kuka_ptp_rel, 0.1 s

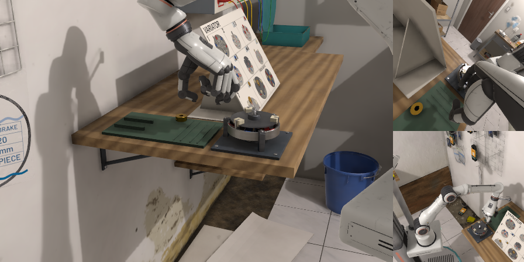R joints -10 41 69 -57 120 114, 650 28 86, 11 3 -99, -78 -62 -10, 26, tips 23 33 154, 24 99 157, 9 62 106, -14 57 94, -31 56 85. Torso joints 491. Base. Camera -137 880 473, 65 -67 -37, -72 -69 -1

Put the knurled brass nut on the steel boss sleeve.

PTP_REL {A1 -0.48, A2 2.77, A3 -3.50, A4 -3.36, A5 -1.00, A6 -6.83}
